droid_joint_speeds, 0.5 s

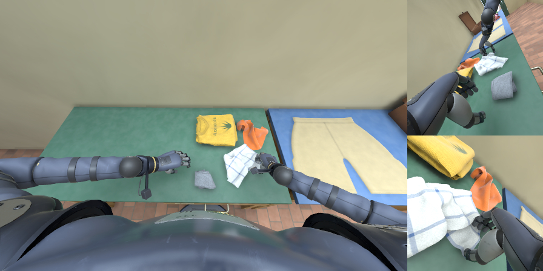R joints 6 60 -57 112 -3 -49 78, 385 -283 816, 1 0 -100, 100 -4 1, 52, tips 15 13 124, 21 80 125, 4 80 125, -13 81 122, -28 83 110. L joints 44 67 -98 130 10 -18 37, 312 114 926, 12 -23 -97, -44 86 -26, 45, tips 15 -17 124, 21 -77 125, 4 -77 126, -13 -77 122, -28 -79 109. Torso joints 831. Base. Head 3 58. Camera 119 4 1528, 53 3 -85, 5 -100 0

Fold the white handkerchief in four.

[0.00, -0.01, 0.00, -0.01, -0.01, 0.01, 0.00, 0.59, 0.002, 0.025, -0.002, 0.000, -0.011, -0.002, 0.000, -0.006, -0.002, 0.000, -0.012, 0.000, 0.002, -0.012, -0.002, 0.00, 0.00, 0.00, 0.00, 0.00, 0.00, 0.00, 0.53, 0.000, 0.000, 0.000, 0.000, 0.000, 0.000, 0.000, 0.000, 0.000, 0.000, 0.000, 0.000, 0.000, 0.000, 0.000, 0.000, 0.000, 0.000, 0.000, 0.00, 0.00]
